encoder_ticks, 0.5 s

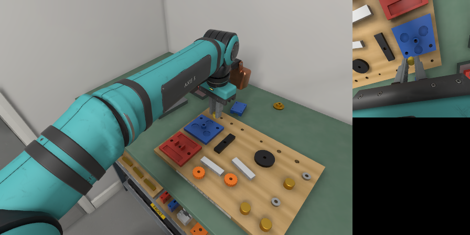R joints -20 11 85 0 84 17, 733 240 94, 0 0 -100, -5 100 -1, 16. Camera 359 -126 560, 38 63 -68, 81 -58 -8
1823,2176,3013,2044,3000,2240,16

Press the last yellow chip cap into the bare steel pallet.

1697,2191,2996,2048,3002,2365,0
